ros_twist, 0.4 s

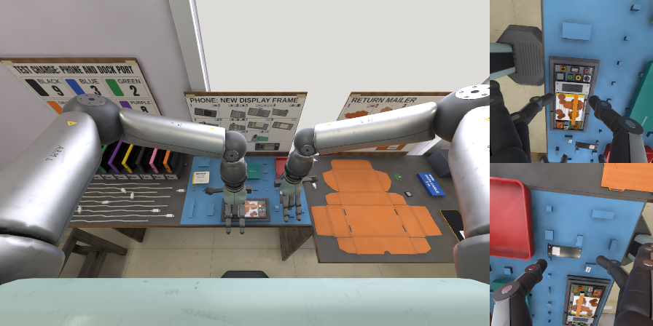R 460 -157 43, 4 2 -100, -98 -18 -4, 78, tips 0 -48 145, 23 101 131, 0 47 147, -23 97 134. L 416 32 61, 0 1 -100, 100 0 0, 54, tips 0 37 145, 23 -103 129, 0 -35 147, -23 -103 129. Base. Head 0 54. Camera 129 -2 721, 59 0 -81, 0 -100 0

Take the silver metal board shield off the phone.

right_twist: {linear: {x: -0.035, y: 0.019, z: 0.019}, angular: {x: -0.03, y: 0.04, z: 0.73}}
right_gripper: {position: 0.114}
right_thumb: {thumb_x: 0.000, thumb_y: -0.037, thumb_z: 0.001}
right_index: {index_x: 0.000, index_y: 0.000, index_z: 0.000}
right_middle: {middle_x: 0.000, middle_y: 0.035, middle_z: 0.001}
right_ring: {ring_x: 0.000, ring_y: 0.000, ring_z: 0.000}
left_twist: {linear: {x: 0.000, y: 0.001, z: 0.000}, angular: {x: 0.00, y: 0.00, z: 0.00}}
left_gripper: {position: 0.054}
left_thumb: {thumb_x: 0.000, thumb_y: 0.000, thumb_z: 0.000}
left_index: {index_x: 0.000, index_y: 0.000, index_z: 0.000}
left_middle: {middle_x: 0.000, middle_y: 0.000, middle_z: 0.000}
left_ring: {ring_x: 0.000, ring_y: 0.000, ring_z: 0.000}
cmd_vel: {linear: {x: 0.000, y: 0.000}, angular: {z: 0.000}}
head: {pan: 0.00, tilt: 0.00}
